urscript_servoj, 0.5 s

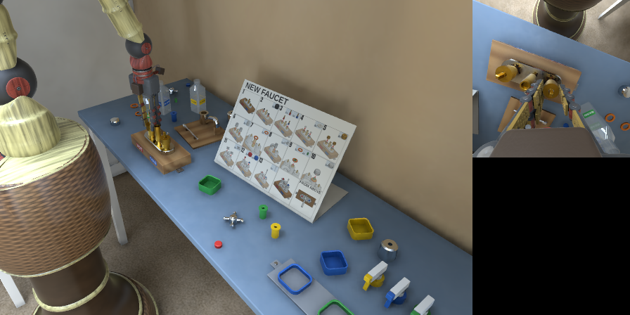R joints -7 1 44 112 0 23 167, 421 50 106, 0 0 -100, -35 94 0, 32. Torso joints 284. Base. Camera -104 -1052 809, 52 62 -59, 77 -64 0
servoj([-0.1254, 0.0131, 0.7712, 1.9511, 0.0016, 0.4078, 2.9117])
rq_move(193)
set_torso([0.284])
set_base([0.000, 0.000, 0.0000])

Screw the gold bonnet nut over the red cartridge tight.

servoj([-0.1236, 0.0107, 0.7742, 1.9545, 0.0116, 0.3996, 2.8948])
rq_move(164)
